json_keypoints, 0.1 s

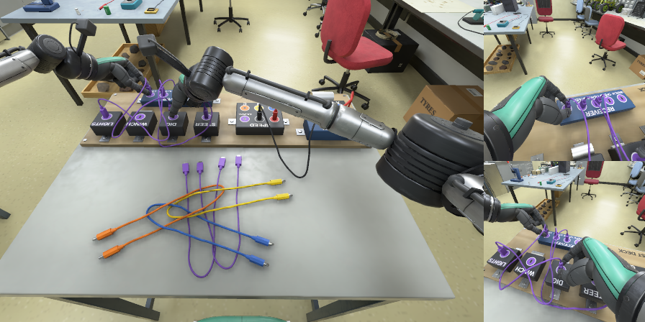R 599 169 69, 2 57 -82, 100 -3 0, 1, tips 14 36 124, 16 58 126, 7 45 62, -10 43 56, -22 42 51. L 716 273 55, 4 -61 -79, -100 -8 1, 1, tips 14 -36 124, 16 -59 126, 7 -45 62, -10 -43 56, -22 -42 51. Base. Head 0 40. Camera 160 -1 399, 64 0 -77, 0 -100 0
{"right": {"points": [597.2, 100.2, 167.8, 588.9, 169.0, 69.3, 609.5, 168.5, 69.4], "thumb": [14.2, 36.1, 123.7], "index": [16.1, 58.4, 126.3], "middle": [6.7, 45.0, 62.5], "ring": [-10.0, 43.2, 55.8], "little": [-21.9, 41.7, 50.5]}, "left": {"points": [710.7, 346.5, 150.2, 705.1, 272.2, 55.5, 726.3, 273.9, 55.3], "thumb": [13.6, -35.6, 124.2], "index": [15.6, -58.6, 126.2], "middle": [7.0, -45.2, 62.4], "ring": [-10.4, -43.1, 56.0], "little": [-21.9, -42.1, 51.1]}, "base": [0.0, 0.0, 0.000], "head": [0.000, 0.697]}

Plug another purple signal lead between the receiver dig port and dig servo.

{"right": {"points": [594.6, 102.2, 157.0, 589.9, 170.5, 57.9, 609.8, 168.8, 57.8], "thumb": [15.8, 59.0, 114.2], "index": [21.0, 30.8, 114.2], "middle": [6.7, 45.0, 62.4], "ring": [-10.4, 42.7, 55.8], "little": [-20.9, 41.8, 51.1]}, "left": {"points": [711.8, 346.3, 144.9, 706.0, 272.4, 50.0, 725.9, 273.9, 49.7], "thumb": [14.6, -53.5, 118.1], "index": [18.5, -39.7, 118.5], "middle": [6.9, -45.2, 62.3], "ring": [-10.5, -43.2, 55.6], "little": [-21.5, -42.1, 51.2]}, "base": [-0.1, -0.1, 0.000], "head": [0.003, 0.695]}
